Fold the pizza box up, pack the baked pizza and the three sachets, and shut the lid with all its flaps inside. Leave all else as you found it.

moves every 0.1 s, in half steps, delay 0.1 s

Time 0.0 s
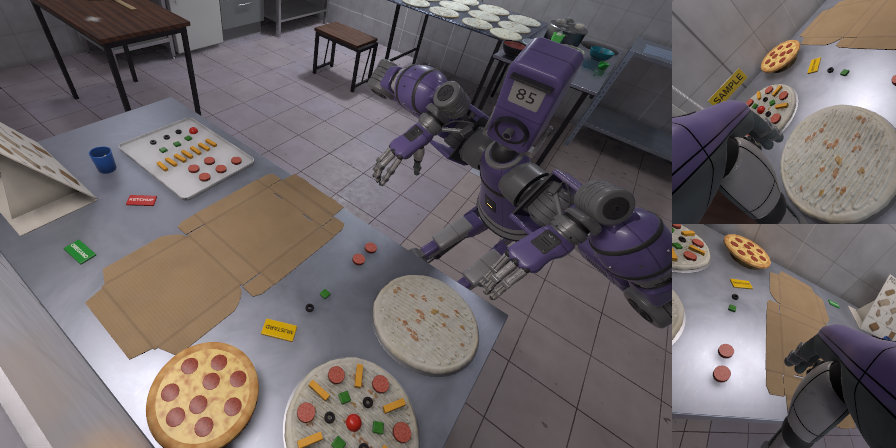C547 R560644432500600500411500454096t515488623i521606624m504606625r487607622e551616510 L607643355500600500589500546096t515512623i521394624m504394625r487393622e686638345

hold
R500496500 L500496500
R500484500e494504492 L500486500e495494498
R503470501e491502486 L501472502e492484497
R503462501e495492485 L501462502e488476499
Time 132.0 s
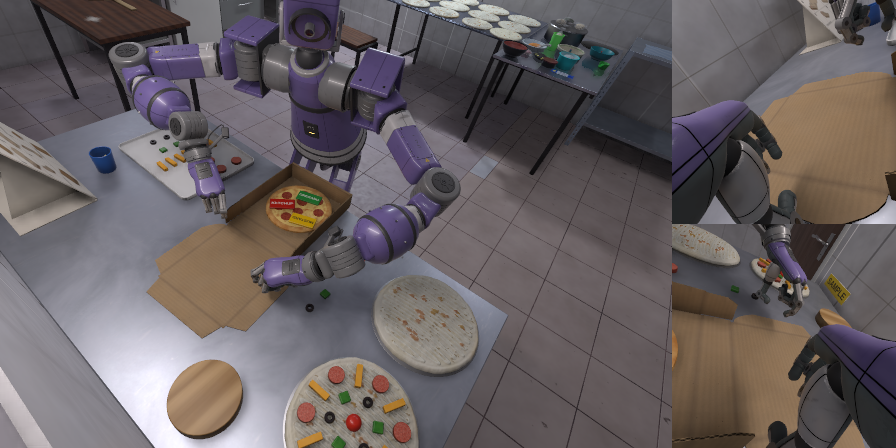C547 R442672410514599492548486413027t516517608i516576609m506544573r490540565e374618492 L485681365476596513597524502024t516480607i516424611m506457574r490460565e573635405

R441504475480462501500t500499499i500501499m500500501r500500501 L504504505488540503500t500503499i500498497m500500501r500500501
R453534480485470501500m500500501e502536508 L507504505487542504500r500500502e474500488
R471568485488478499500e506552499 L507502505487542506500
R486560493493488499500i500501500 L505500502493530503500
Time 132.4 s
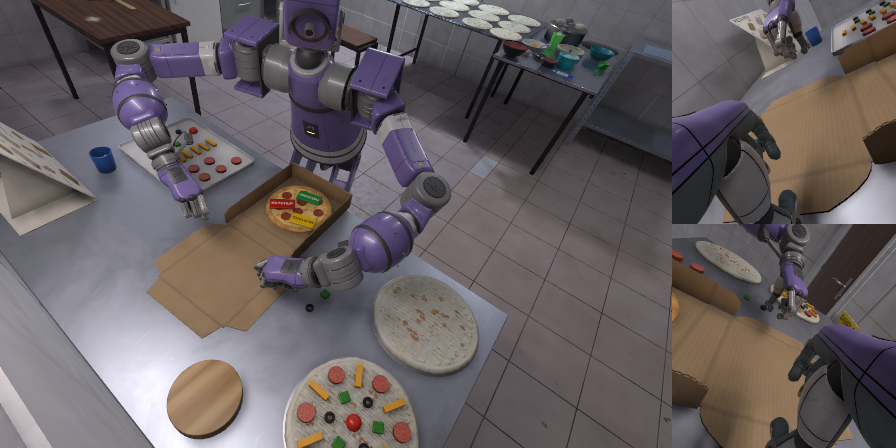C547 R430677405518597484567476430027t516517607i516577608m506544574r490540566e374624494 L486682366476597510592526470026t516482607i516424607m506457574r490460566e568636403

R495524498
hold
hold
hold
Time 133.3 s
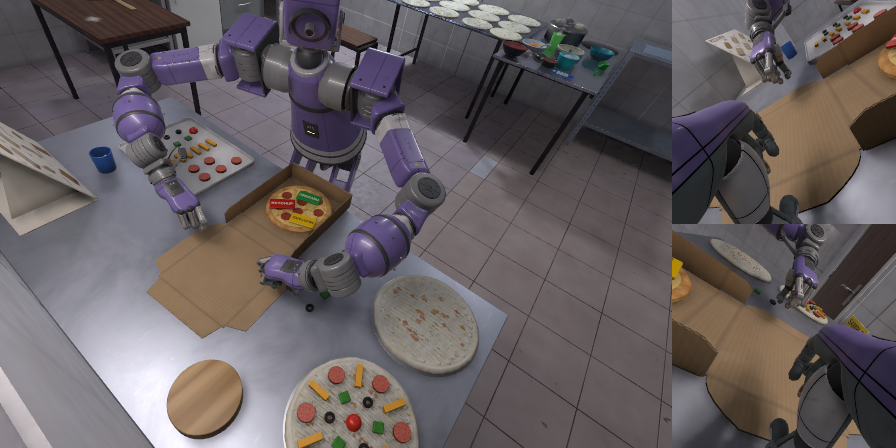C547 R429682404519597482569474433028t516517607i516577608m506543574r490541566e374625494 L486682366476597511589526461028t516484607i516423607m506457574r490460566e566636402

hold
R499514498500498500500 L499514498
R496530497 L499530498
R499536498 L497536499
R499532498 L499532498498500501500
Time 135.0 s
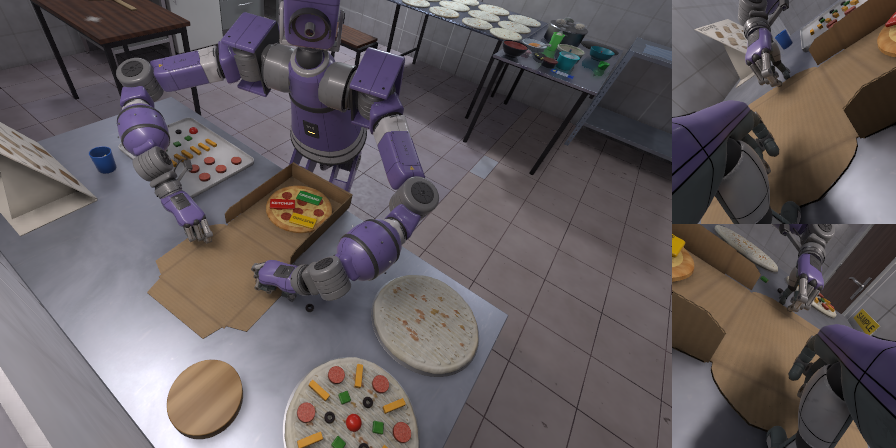C547 R432690401516597485570477433035t515510609i516577608m506543574r490541566e376628487 L483690367479597509589523461033t515489609i516423607m506457574r490460566e563639402

R518492491504500503500t502510496e503486479 L482494513497500495500t503491496
R520488491504500505500t502512495e506488475 L483490515497500493500t502489495
R521484488507502505500t502513494 L481486516498500492500t502488494
R522484490508502507500t502514493 L476486516497500490500t502487493
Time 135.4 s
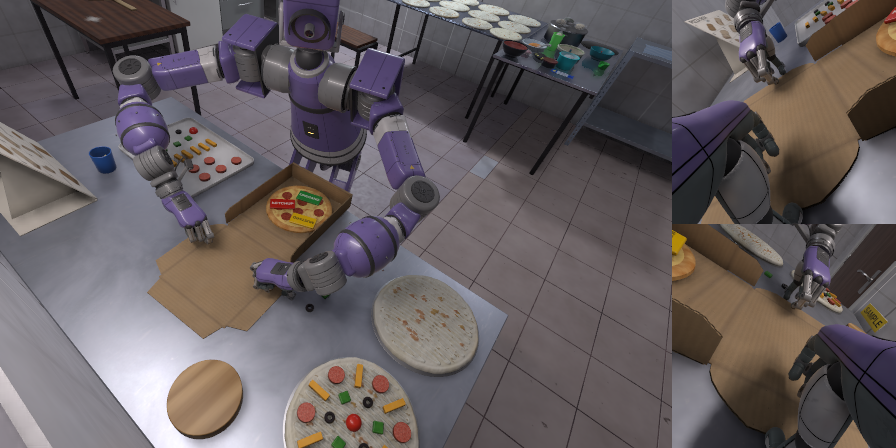C547 R432689401512599488572483432035t515510610i516577608m506543574r490541566e376626485 L483689367485599506590516460034t515489610i516423607m506457574r490460566e563638402

R523484487508500507500t502514491 L473486517495500489500t502487492
R526484485508500507500t502514491 L472488520495500489500t502486491e489480490
R530484484509502509500t502514490 L470490521497500488500
R531486481509502509500 L468494522497500488500t501487490
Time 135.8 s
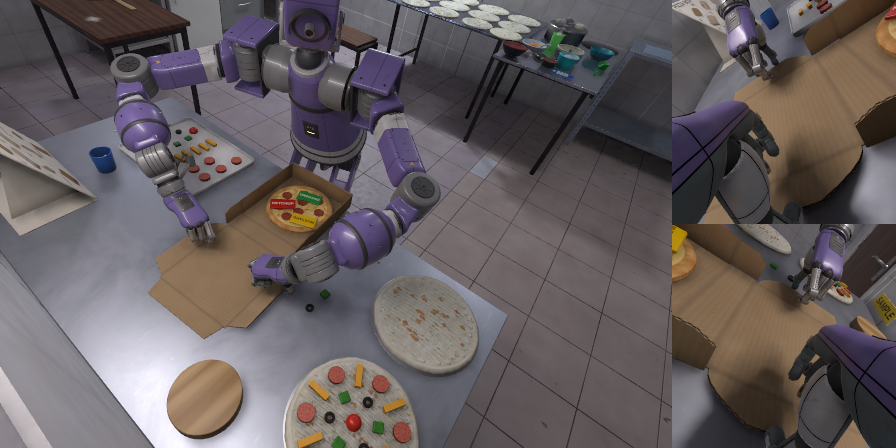C547 R432687401503600497573495431033t516512610i516577608m506543574r490541566e378622479 L482686368496600501592504460032t516488610i516423607m506457574r490460566e561632399

R528494484t501513490 L471502523
Rt501510491 L477512517t500491493
Lt499497496
hold
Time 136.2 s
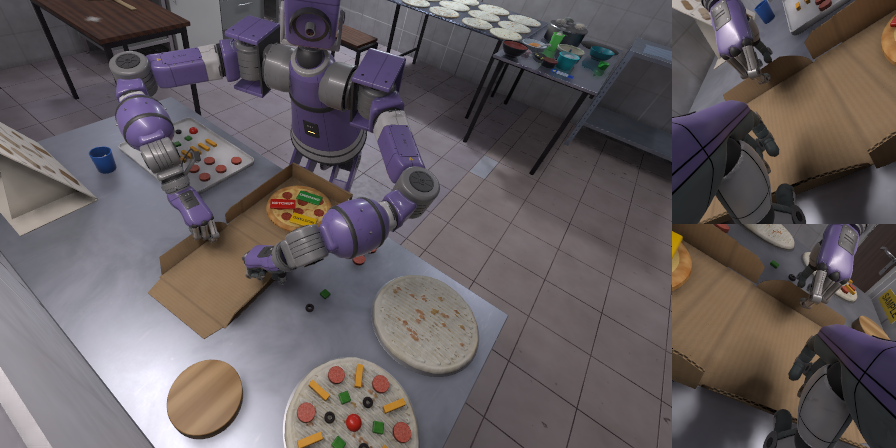C547 R435683399500600499572500431019t517526602i516577608m506543574r490541566e379620476 L479683370500600499592500460018t517473601i516423607m506457574r490460566e560631399

R503516496502500499500t500496500 Lt498505500
R501516497t499493502 Lt498507502
Rt499491502 Lt498509502
Rt499490503 Lt498510503
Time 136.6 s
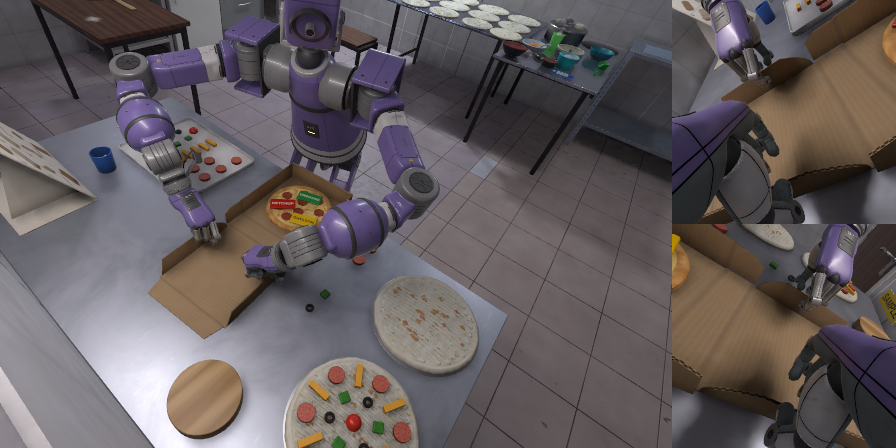C547 R436683399500600499572499431017t517528601i516577608m506543574r490541566e379620475 L479683370499600499592500460017t517473601i516423607m506457574r490460566e560631399

Rt499490502 Lt498510502
Rt499490502 Lt498510502
Rt500489501 L497526499504502498500t498511501
Rt500491500
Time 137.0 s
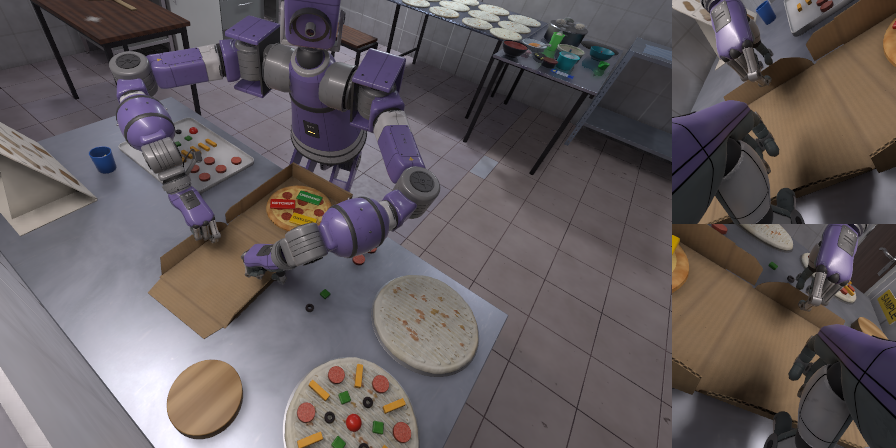C547 R436683399500600499572500431024t516521605i516577608m506543574r490541566e379620476 L479682370500600498592500461024t516479605i516423607m506457574r490460566e560630399

Lt499505499
R504520500498500496500t500494501i499504504 L496522502504502503500t498506502i499495505
R500520504494498492500t500490509i499509512 L508522498507500510500t498510510i499490514
R493520512491498486500t500485515i499514516 L521522492510500515500t497514515i499489516
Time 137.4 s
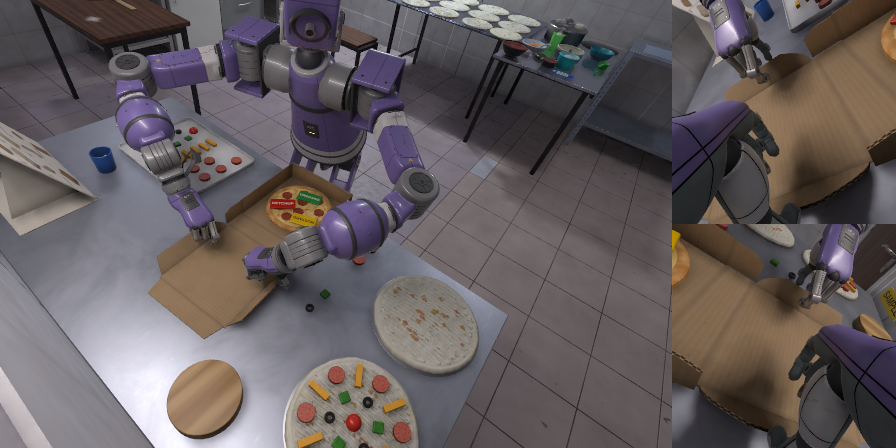C547 R435684399500600499572500431038t514509609i515580611m506543574r490541566e379621477 L480684369500600499592500460039t514493609i515420611m506457574r490460566e561632399

R485516516489500485500t501484514i500513512 L525516488508500516500t499515512i500486511
R481510516488500488500t501487506i500515504 L525508488507500514500t499512505i500485504
R480504514t501492500i501512499 L519504489t504507501
R484496512 L516496488t503503500i500492499
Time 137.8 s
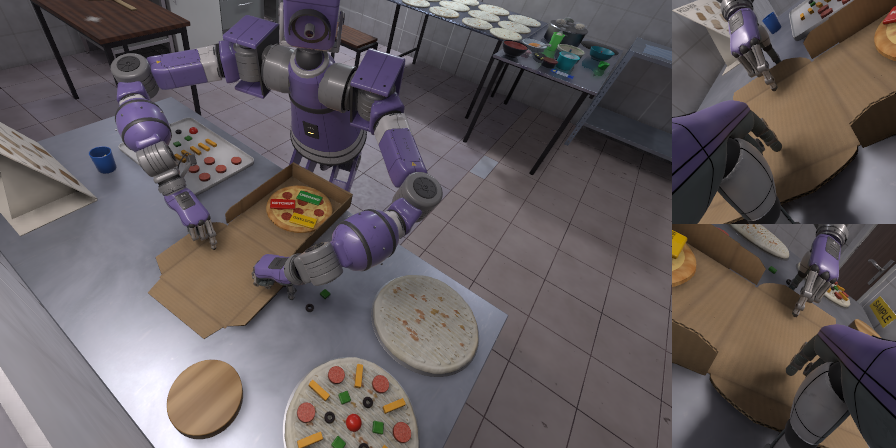C547 R432687402508599492572488432067t515490624i515600625m506543574r490541566e376624485 L485687367489599505591512461067t512510623i515399625m506457574r490460566e564635401

R488472508504500503500i500504499 L512474492498500496500t503502500i501497499
R498458501507508501500e496468500 L505458493497496495500
R512468492508528494500e499474494 L499468489503482496500
R524488484509548487500 L493486486510468502500
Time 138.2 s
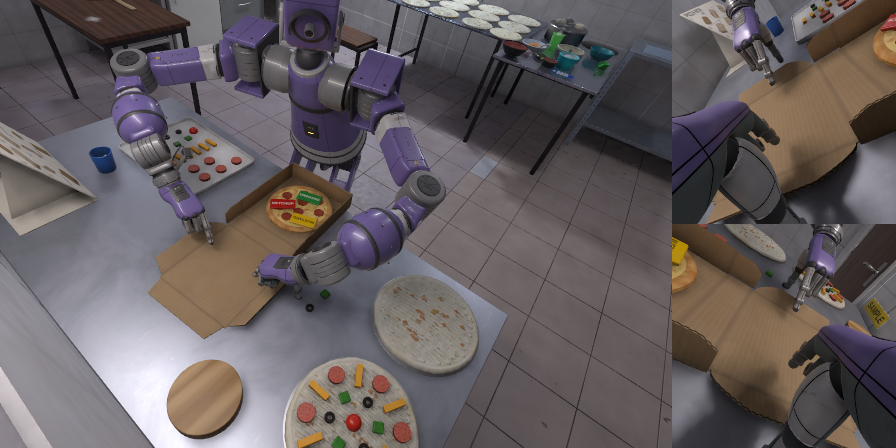C547 R430682403508600494571490430072t515487623i515606623m506543574r490541566e375621486 L486682366491600504592510461071t515512623i515395624m506457574r490460566e565633401

R526498481510556484500 L492494484512464506500
R526498481509556482500 L492496484511464504500e515496504
R527498483509556482500 L492496484511464504500e515494504
R528498484511556481500 L492496484509464505500e516496506
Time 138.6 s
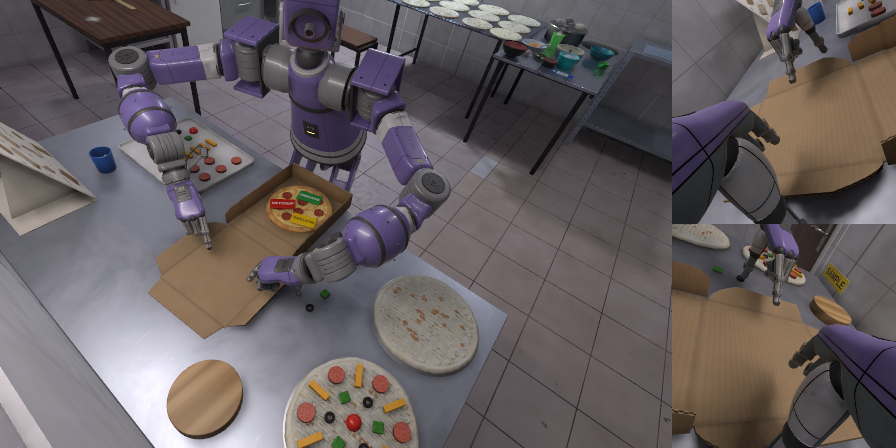C547 R436680400517599496538490408072t515487623i515606623m506543574r490541566e376620484 L485680362488599509598513487071t516513623i515395624m506457574r490460566e568631401

R529496482511556481500 L492496484509464505500
R527498483509556482500 L492496484509464505500
R527498483509558482500 L492496484511464504500
R531508481507554483500 L493496486512464506500
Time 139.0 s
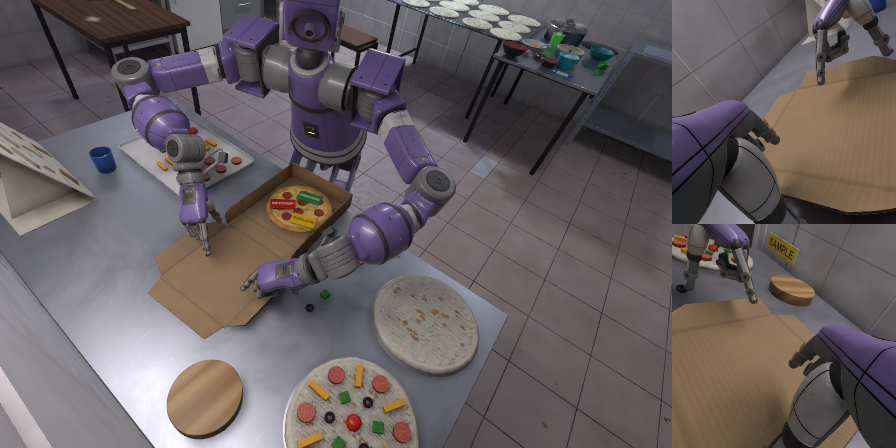C547 R443679396529595494490496401072t515487623i515606623m506543574r490541566e380627477 L483679358481597512597517519071t516513623i515395624m506457574r490460566e571631403

R543540473507546486500 L494494483510464506500
R546564471506536488500e544552448 L495504485509464505500
R527558483504518494500e528536471 L497530484508470503500
R509542496e511522495 L498546487505478502500
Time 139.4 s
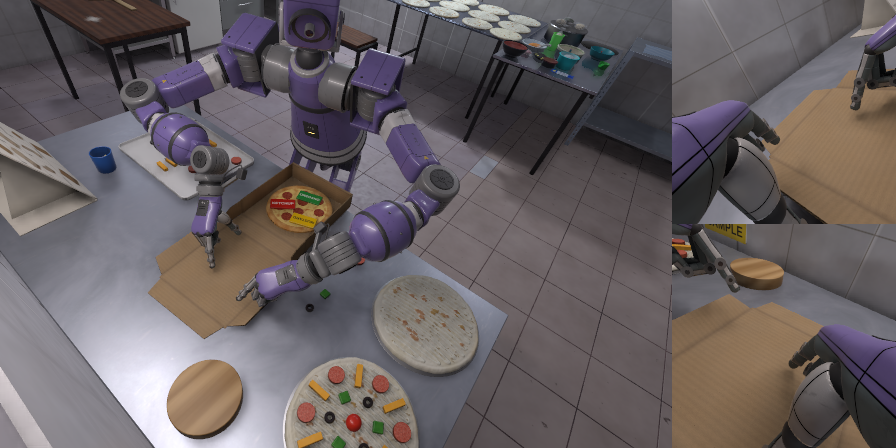C547 R452688390536593488461503408072t515487623i515606623m506543574r490541566e387636468 L481679355474596513588518545071t516513623i515395624m506457574r490460566e573631403

R499528503 L499534494503488501500
Ri499497501
R499524503t499501501
Rt498502501i498497501
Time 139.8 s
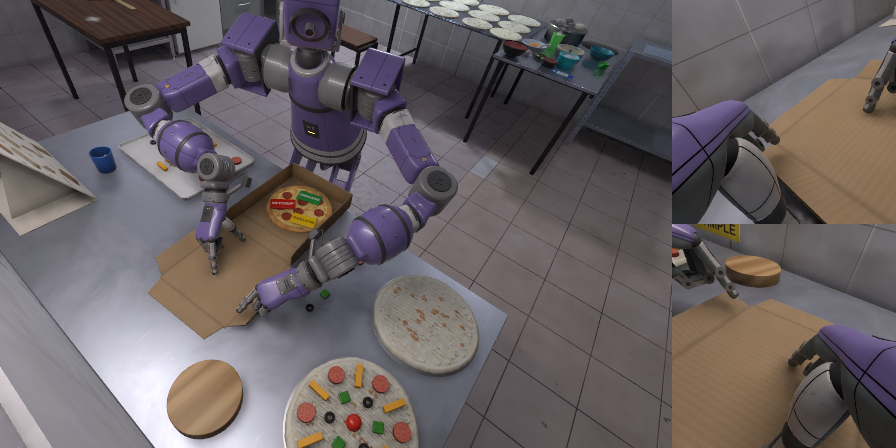C547 R452689389535592485460501408074t516486622i516607623m506543574r490541566e387637468 L481684354472595513584517552071t516513623i515395624m506457574r490460566e573632404

hold
Ri498497501
Ri498496501
Rt497502501 L500502496
Ri497496501
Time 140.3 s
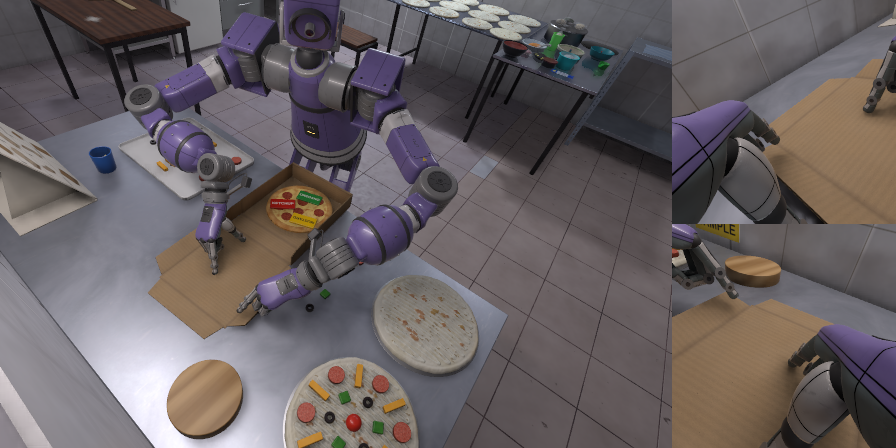C547 R452689389535592485460501408073t516487623i516607623m506543574r490541566e387637468 L481684354472595513584517551071t516513623i515395624m506457574r490460566e573632404

Rt497503501 L498502496
hold
Rt497503501i497495501
hold
hold
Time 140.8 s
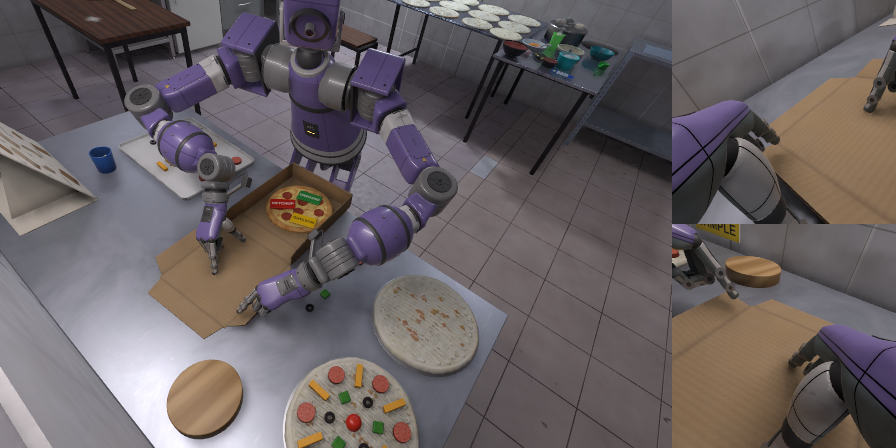C547 R452689389535592485460501408073t516487623i516607623m506543574r490541566e387637468 L481684354472595513584517551071t516513623i515395624m506457574r490460566e572632404

Ri497494501
Rt496504501
Ri497493502
Ri497491502
Ri498489503
Rt497505501i498488503
Ri498486503
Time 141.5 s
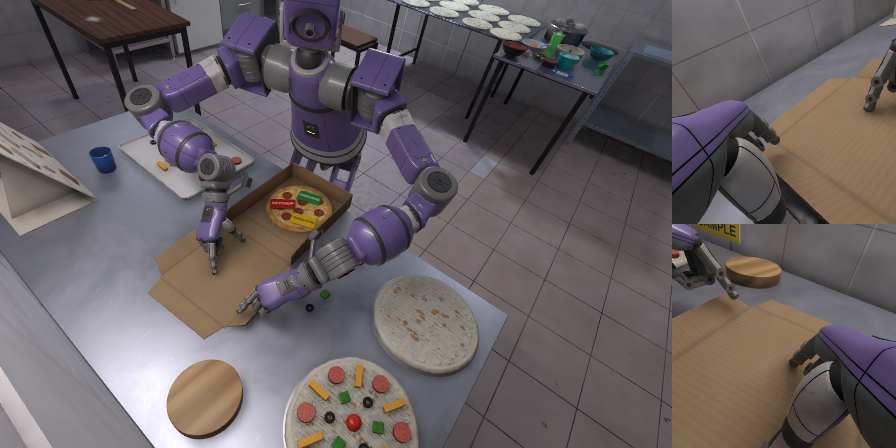C547 R452689389535592485460500408073t515487623i515607623m506543574r490541566e387637468 L481684354472595513584517551071t516513623i515395624m506457574r490460566e572632404

Ri498485504 L497508499
L494516501
Rt497507502i498485504 L486516507
Ri498485503 L477506513
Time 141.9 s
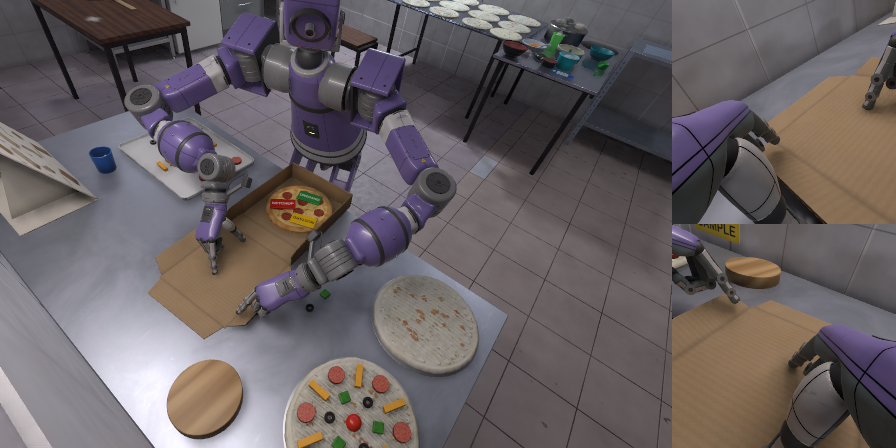C547 R452689389535592485460500408074t515486622i515606624m506543574r490541566e387637468 L480686355472595513584517551072t516513623i515395624m506457574r490460566e572633404

L479494512
Rt496508502 L484482508e497484495
L482476509t500499500
L477474513
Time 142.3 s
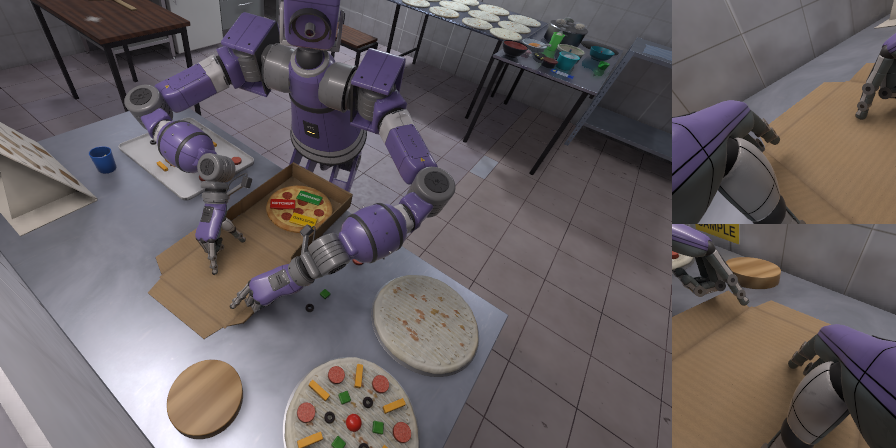C547 R452689389535592485460500408073t515486622i515606623m506543574r490541566e387637468 L476683357472595513584518551072t514513622i515395624m506457574r490460566e571631403

Rt497509502 L473480517t501498501
L467484518
L465494519t504498501
L466506521t506496502
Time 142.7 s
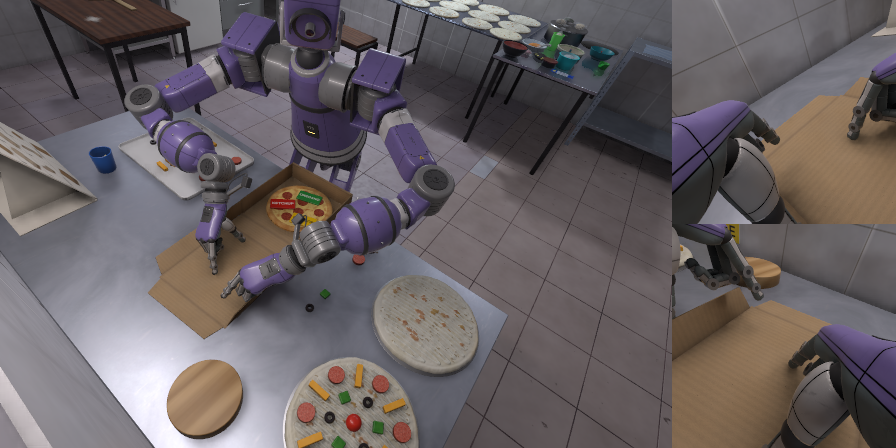C547 R452689389535592485460500408073t515486622i515606623m506543574r490541566e387637468 L470680361472595513584518551074t511515621i515395624m506457574r490460566e568629401

Rt497510502 L467516520t507495502
L469526519t509493503
L475534517
Rt497509502 L481540511t511491504
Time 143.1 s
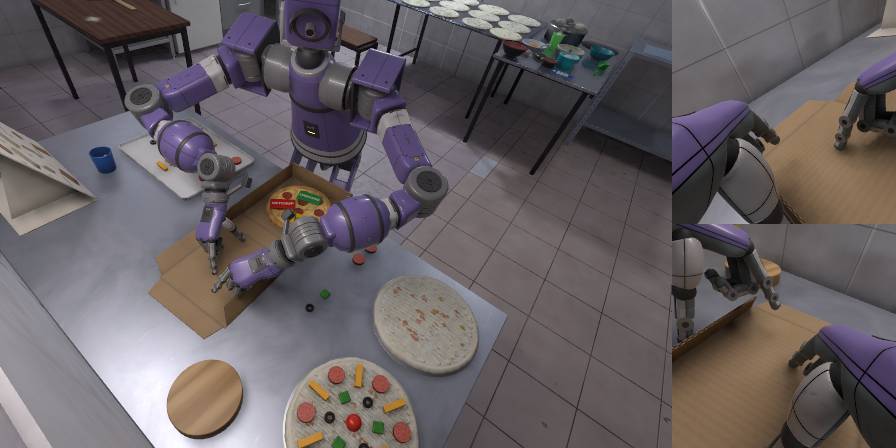C547 R452689389535592485460501408073t515487622i515606623m506543574r490541566e387637468 L464682365473595513584517551074t512516622i515395624m506457574r490460566e565631400

Rt497507501 L490534507t510491503
L495522503
Lt508492503
Rt497506501
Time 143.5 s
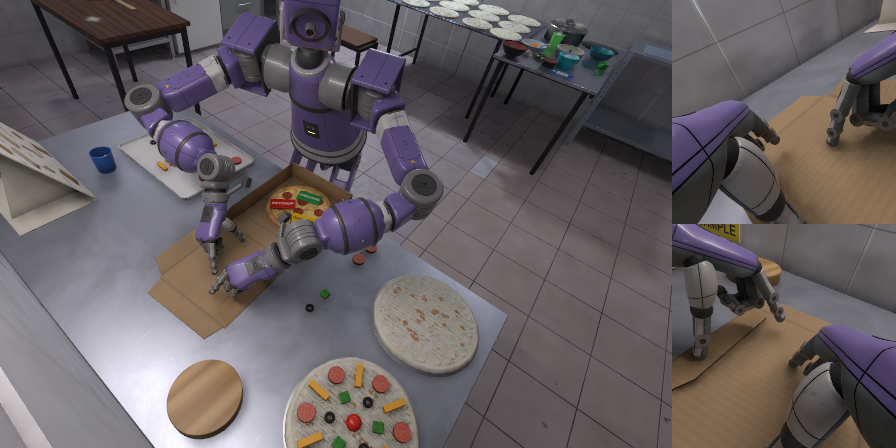C547 R452688389535592486460501408072t515488623i515606623m506543574r490541566e387637468 L463685365473595513585517551072t516513622i515395624m506457574r490460566e564632400

Rt497505500 L503498496t506492503e506492499
L510480493
L519472484
Rt496505501 L525478479t502495501
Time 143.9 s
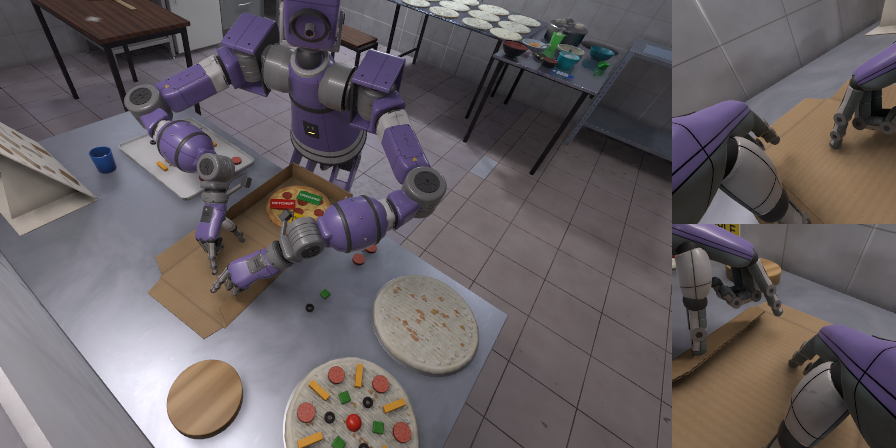C547 R452688389535592486460501408071t515488622i515606623m506543574r490541566e387637468 L465681364473595513584517551068t520509624i515395624m506457574r490460566e566630400

Rt496506501 L525486479t500497501
L521494483t498499500
L529500491497488499500t497501500
L540500496496474495500t497502499
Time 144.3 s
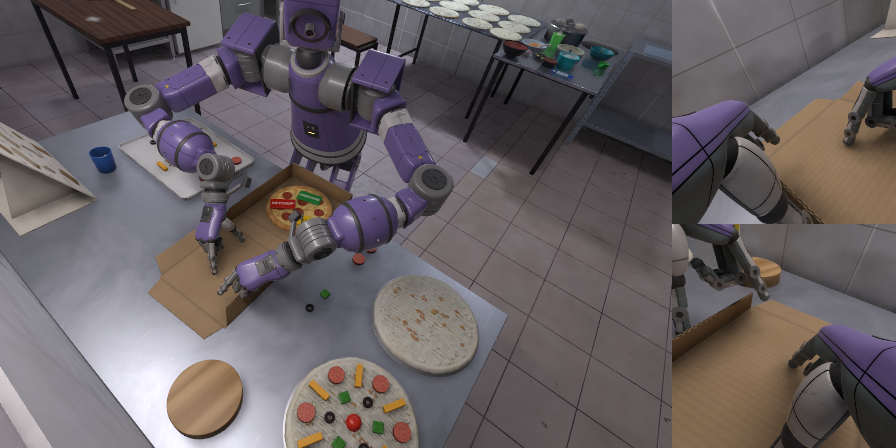C547 R452688389536592486460501408072t515488622i515606623m506543574r490541566e387637468 L471679361473595511582517554066t519507625i515395624m506457574r490460566e570629402

L533498500496478497500t497504499
Lt497504499
Lt498503499
hold
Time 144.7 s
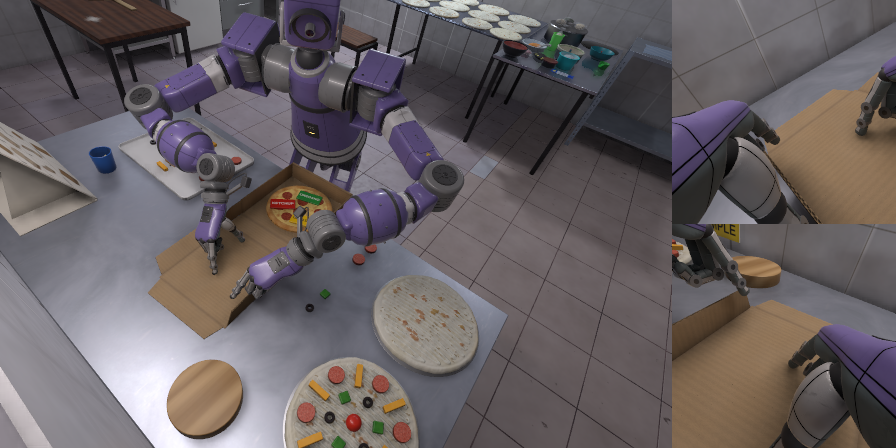C547 R452688389536592486460501408071t515488622i515606623m506543574r490541566e387637468 L475679361473596507577517561070t516512623i515395624m506457574r490460566e574627403

hold
hold
L534498526497486495500
L565496553496472491500
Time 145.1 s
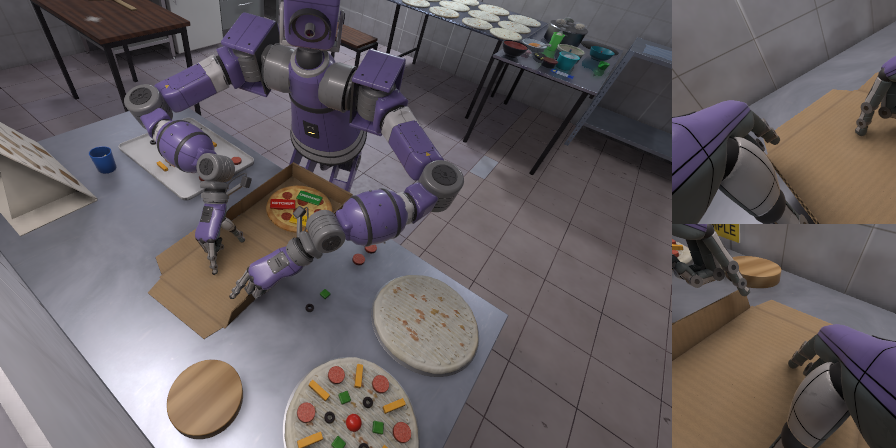C547 R452688389536592485460501408071t515488622i515605623m506543574r490541566e387637468 L478679363474596505575516564071t515512623i515395624m506457574r490460566e578627405

L570494562497468493500
L551496560497472493500
L513498547495482494500
L481500538496490495500e487506491
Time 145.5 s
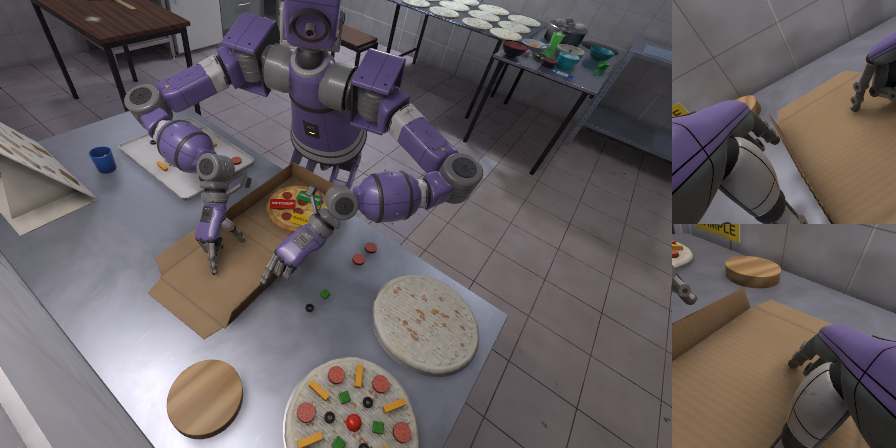C547 R452688389536592486460501408071t515488622i515606623m506543574r490541566e387637468 L489678375478598498562516577071t515512623i515395624m506457574r490460566e588626412

L466500536499496498500
L468502540501500497500t500501500
L478504546502504490500
Ri497486503 L487508551503506483500t502501500
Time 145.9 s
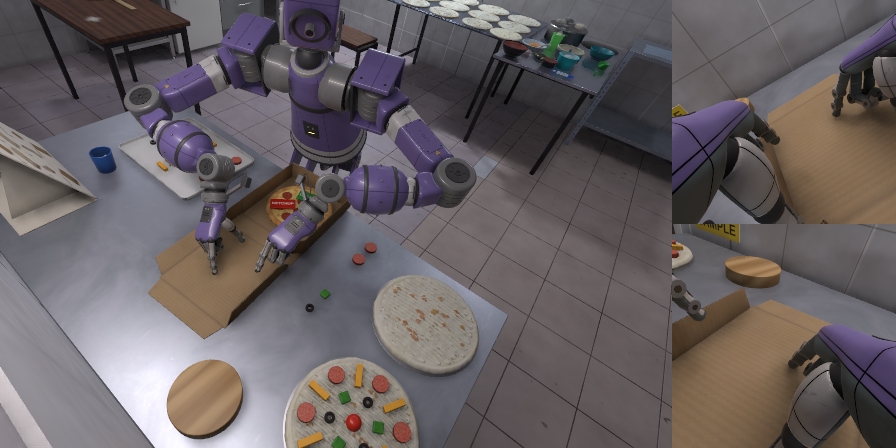C547 R452688389536592486460501408071t515488622i515605623m506543574r490541566e387637468 L483677383481598496561515578070t513511623i515395624m506457574r490460566e584628409

Rt497505501 L496510553502510477500
L510510548501512471500t503502500
L523510540501512471500
L533510533501512475500t502503499
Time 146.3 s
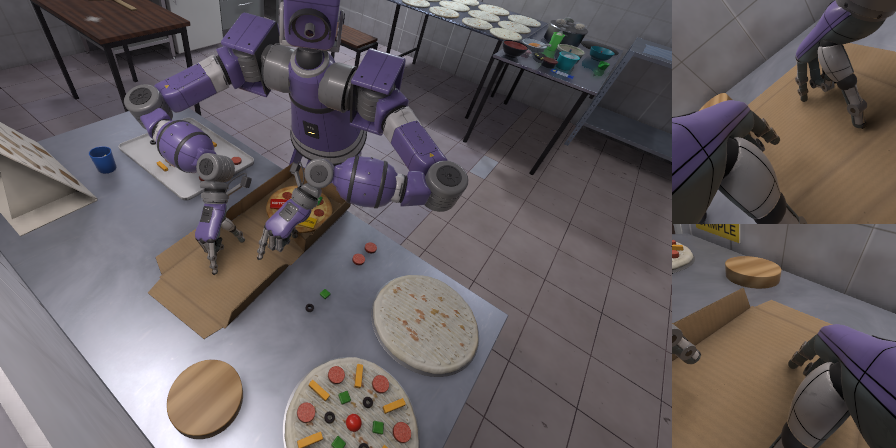C547 R452688389536592486460501408071t515488622i515605624m506543574r490541566e387637468 L485679394498600497568503573069t515511624i516395624m506457574r490460566e578629406

L541506516499508485500e522482509
L542504504t500503499
L526502499
Ri498486503 L505502497t498502499
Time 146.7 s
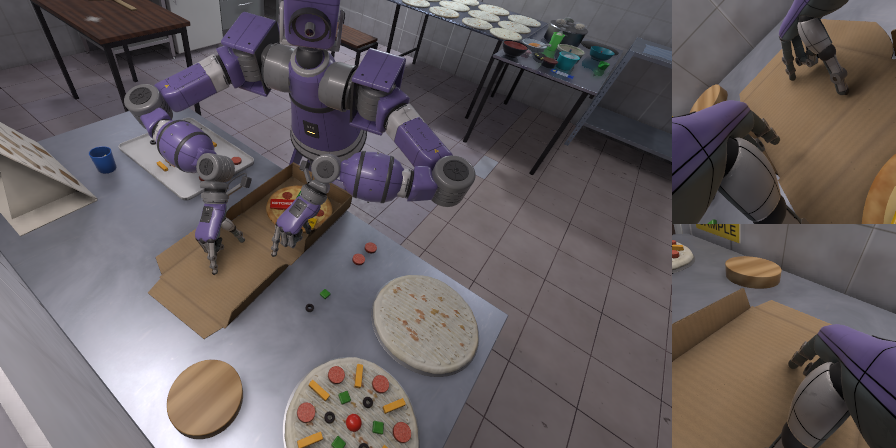C547 R452688389535592486460501408071t515488622i515605623m506543574r490541566e387637468 L493680398507600497571497570071t518512623i516395624m506457574r490460566e582626408

L483500497t497502499
L464500495501500502500
L457496485501496511500t498501500
L458492473501490520500t498500500
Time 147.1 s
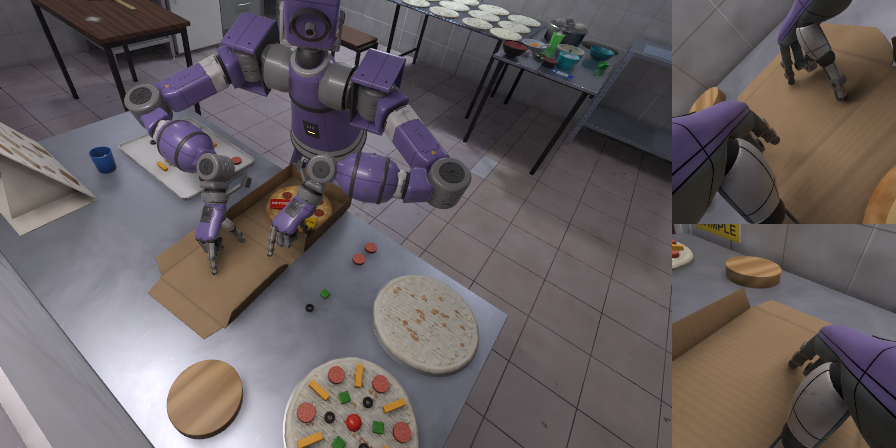C547 R452688389536592486460501408071t515488622i515605623m506543574r490541566e387637468 L487680396504600497570499571073t516514622i516395624m506457574r490460566e578627406

L468482462501488526500t498499500
Rt498505500 L482472458501488526500t500498501
L492450464499492521500
L498438477499494512500
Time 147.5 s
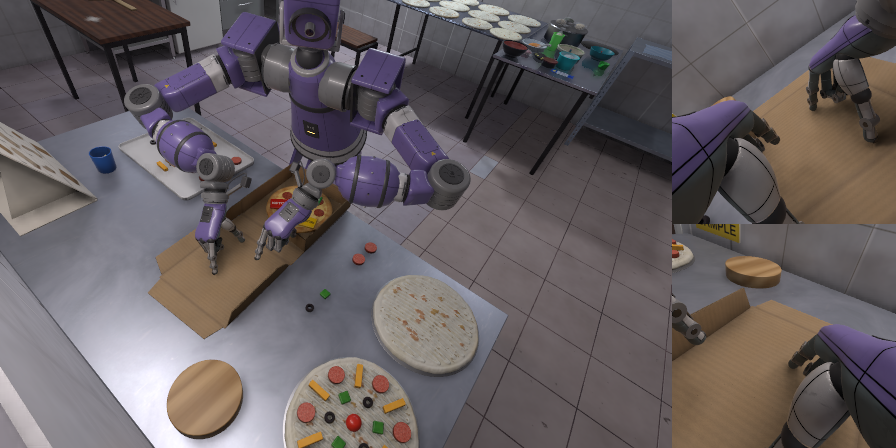C547 R452688389536592486460501408071t515489622i515606623m506543574r490541566e387637468 L482673389487599497564510576072t515513623i516395624m506457574r490460566e580627407

Rt498505501 L498458487499498507500e506476499
Le504488500
L501500497500500500500
hold
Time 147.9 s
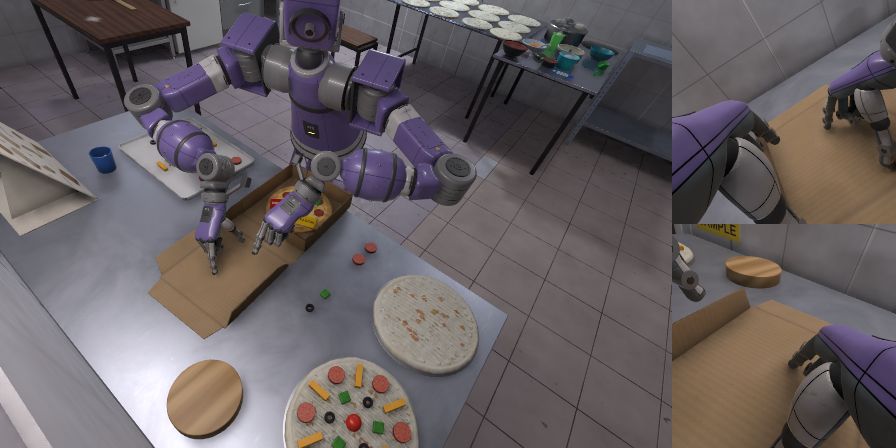C547 R452688389535592486460501408071t515488622i515605624m506543574r490541566e387637468 L482667387484599497563512577071t515512623i516395624m506457574r490460566e581624407

L499502498
hold
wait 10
R501512506 L481508483513504505500
R501498506 L461516465528508509500
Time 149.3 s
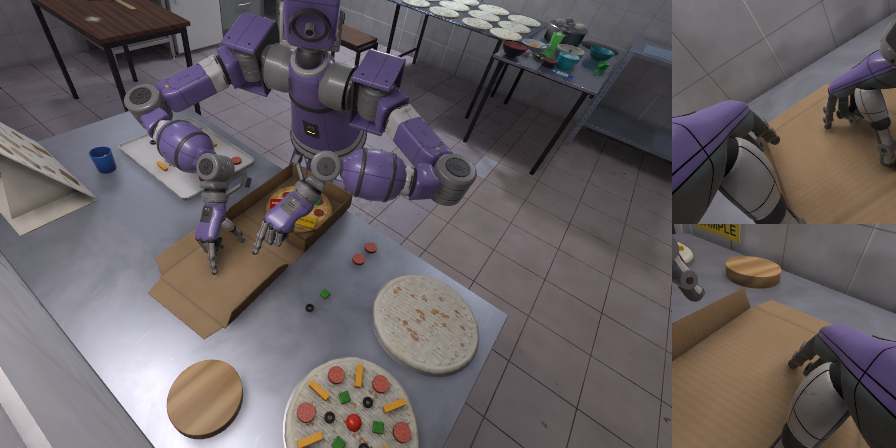C547 R452688389536592486460501408070t515489622i515605624m506543574r490541566e387637468 L482667387485599497563512577071t515512623i516395624m506457574r490460566e581624407

R500482504 L452520459534510510500
R494468505503498501500t501498501 L451524463530508512500
R465454506495492504500t502496501i501504500 L454540478525506510500
R432452510490484511500t502496500i502512498e460454550 L458558491518504509500
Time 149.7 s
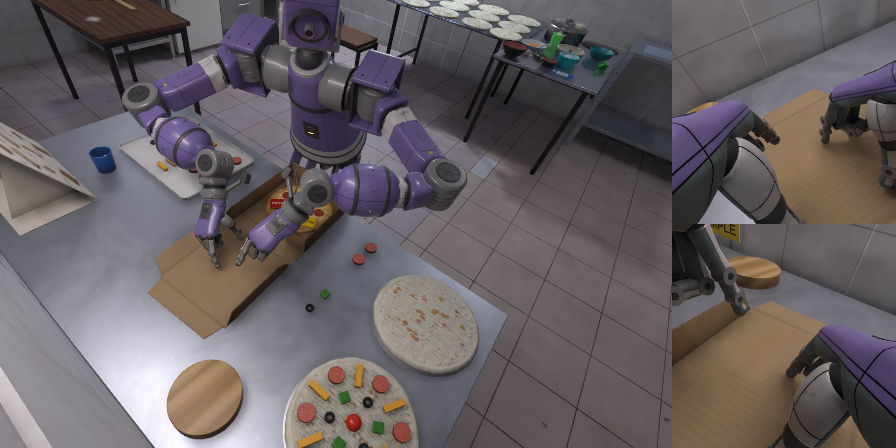C547 R452685390535593487460503408060t513492623i513592626m506543574r490541566e387635468 L473672381478596519567500574071t515512623i516395624m506457574r490460566e574626403

R404466513485476516500t501498499i502512497 L468572502509502505500
R391484514484474517500 L479576508
R397512516485476516500 L492566506500500500500
R414530515486480513500t500499500 L499548503e495516503
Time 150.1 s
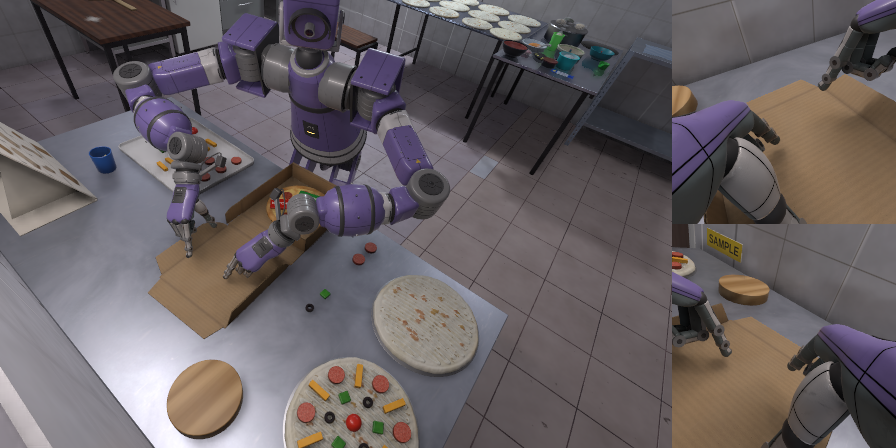C547 R430677392526595482478488403069t515489623i515602625m506543574r490541566e376626487 L465687381475593528569496573071t515512623i516395624m506457574r490460566e567635402

R449526509493488508500 L503530501
R480512501
Li497499499
hold
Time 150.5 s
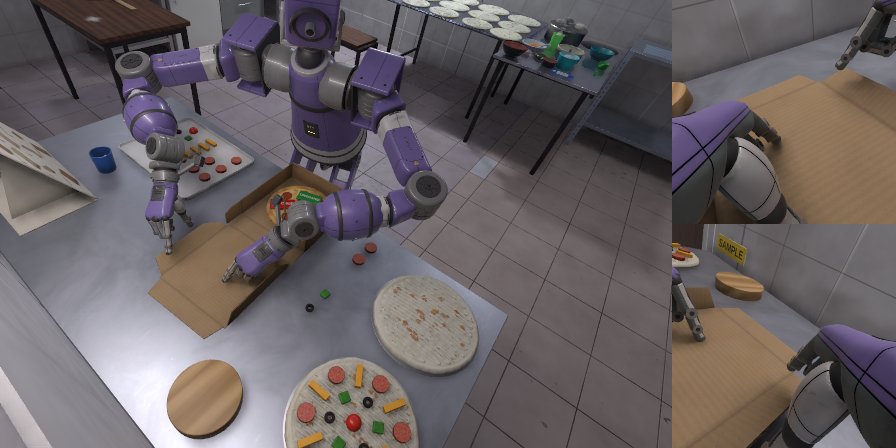C547 R421681394523595479486482403070t515488623i515602625m506543574r490541566e375626491 L465689380473593526569500573072t516513623i517395624m506457574r490460566e568635402

hold
Lt498498500i496499499
R500502496
R499504494 Lt498498501
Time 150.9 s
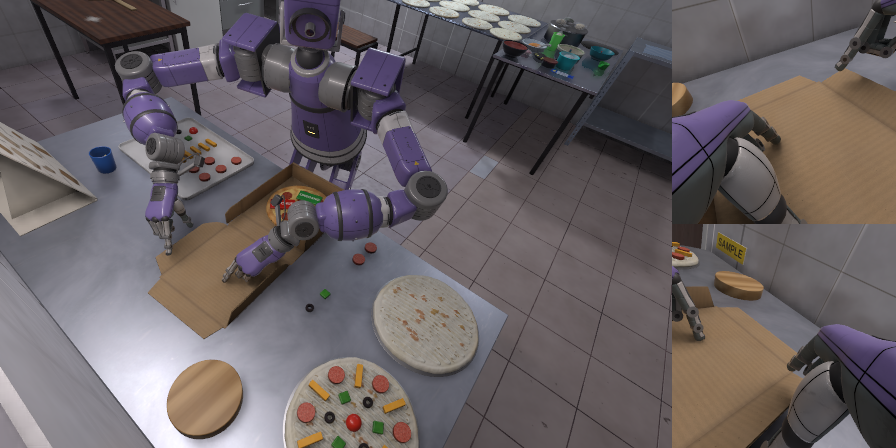C547 R421681394523595479486482403070t515488623i515602625m506543574r490541566e375626491 L465689380473593526569500572072t515514622i516395624m506457574r490460566e567635402

Li496499499
R498502496 L504528503t498497501i496500499
Li496502500
Lt498496501i496503501
Lt499496501i497505501
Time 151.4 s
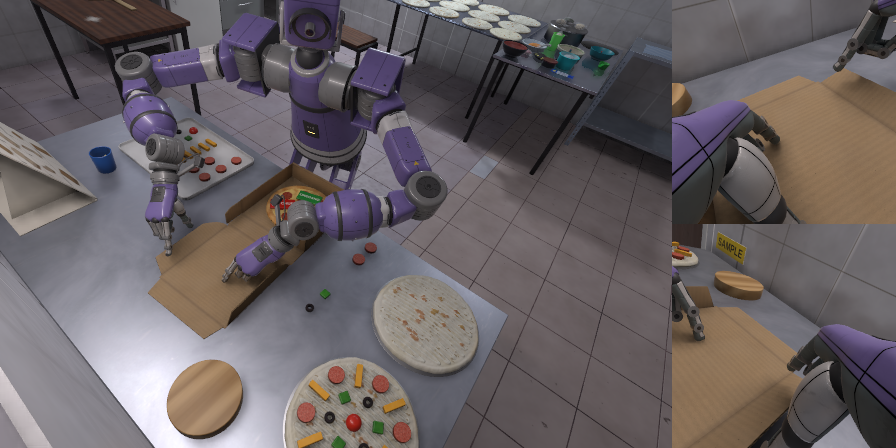C547 R421682394523595479486482403070t515488623i515602625m506543574r490541566e375626491 L465688380473593526569500572072t515514622i516395623m506457574r490460566e567635402

Li497507502
Lt499495501i497508502
Li497509502
Li497510502
Lt498494501i496511502
Lt498493501i496512502
Li496513502
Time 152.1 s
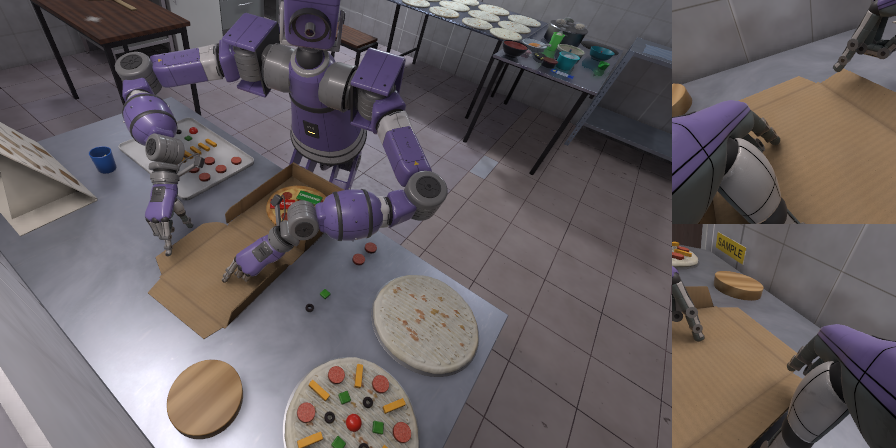C547 R421682394523595479486482403070t515488623i515602625m506543574r490541566e375626491 L465688380473593526569500572072t515514622i516395624m506457574r490460566e567635402

Li497514503
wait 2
R500514496
R504532494
R510530489
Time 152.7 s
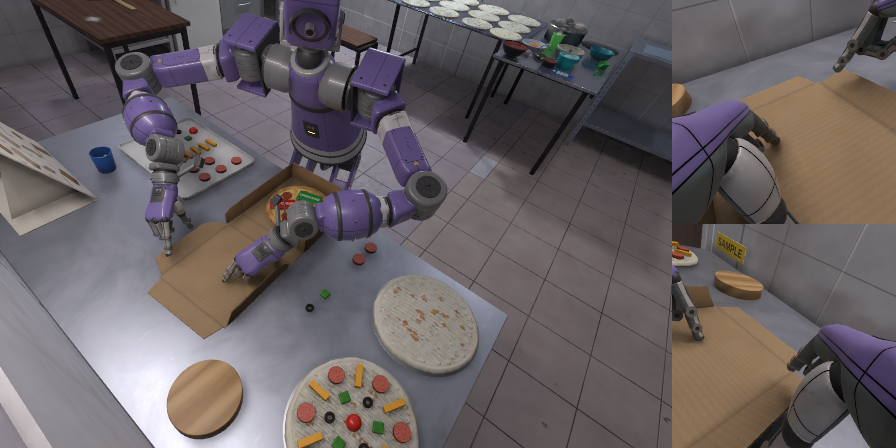C547 R421683394523595479486482403070t515488623i515602625m506543574r490541566e375627491 L465688380473593526569500572071t516513622i515396624m506457574r490460566e567635402

R519516484e507506477
R521496483 Lt497494502
R515482486
R515476486 Lt497494501
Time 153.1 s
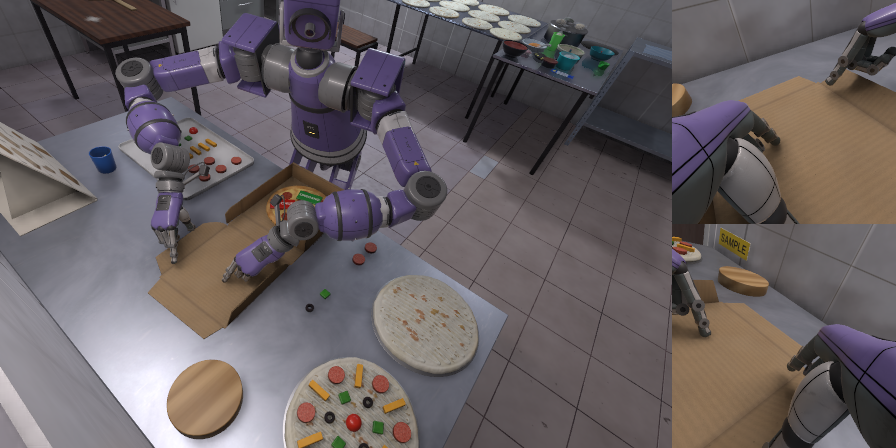C547 R424685391523595480486483403071t513487622i515602625m506543574r490541566e376628486 L464688380473593526569500572071t516513622i515396624m506457574r490460566e567635402

R521474483
R527478478t503502501 Lt497494500
R531486476 Lt496494501
R533494476t505503501 Lt496494501
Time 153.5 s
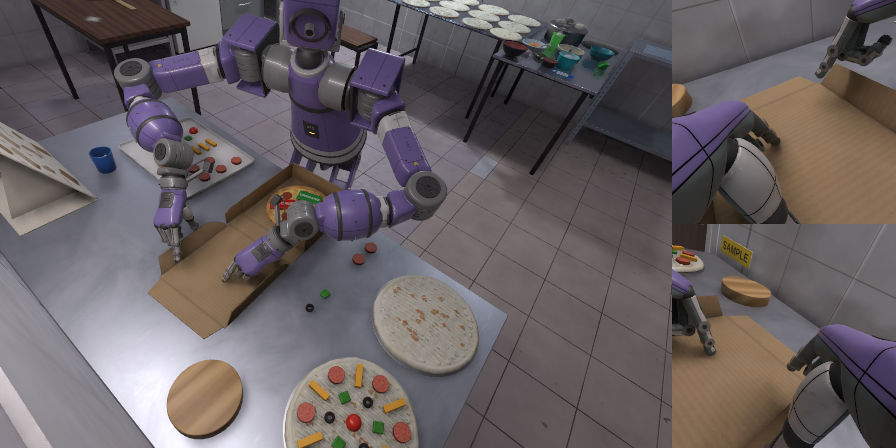C547 R429680388523595479486482403071t512486622i515602625m506543574r490541566e378628481 L464688380473593526569500572071t516513622i515396624m506457574r490460566e567635402

R533504476
R533514476t507504502 Lt496494501
R532522478t510506503
R525532483t512508504
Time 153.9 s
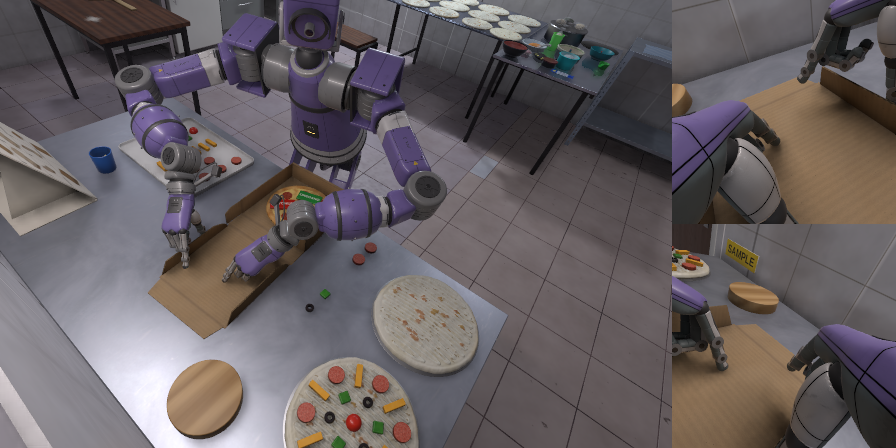C547 R434680384523595480486483402074t509483621i515602625m506543574r490541566e380629476 L464688380473593526569500573071t515513622i515396624m506457574r490460566e567635402

R516538488t512508504
R512532492t511507503
R506522495t510507503
Rt510507503
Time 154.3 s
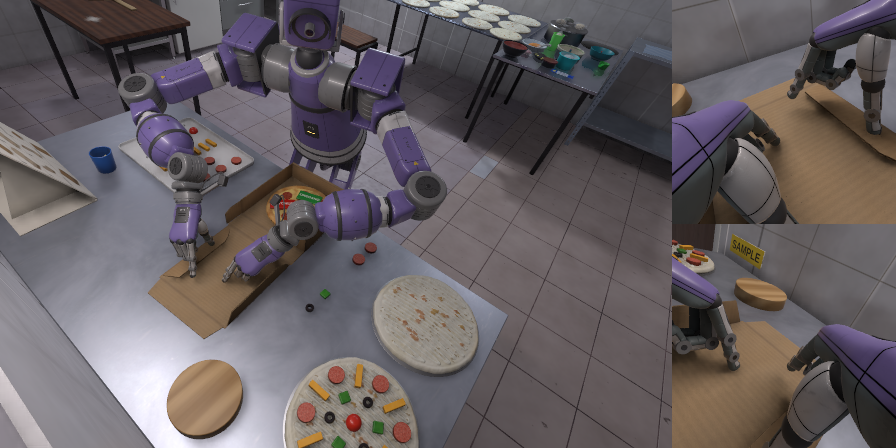C547 R438685382523595480486483402071t514486622i515602625m506543574r490541566e383633473 L464688380473593526569500572071t515513622i515396624m506457574r490460566e567635402

hold
R498500501e497494504
R492482506t508508503
R483474510
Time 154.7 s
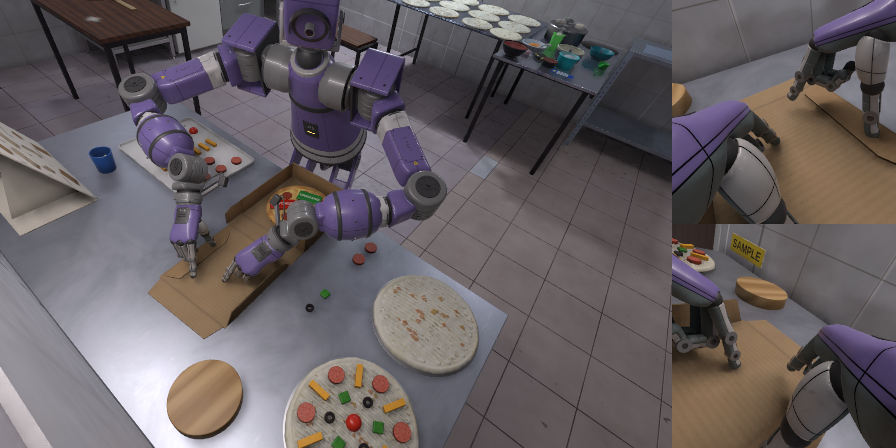C547 R438684382523595481486483402068t520489624i515602625m506543574r490541566e382630474 L464688380473593526569500572071t515513622i515396624m506457574r490460566e567635402

R472476516t502504501
R471486514t500502501
R478494510t497500500
R481498520501510502500t496499500
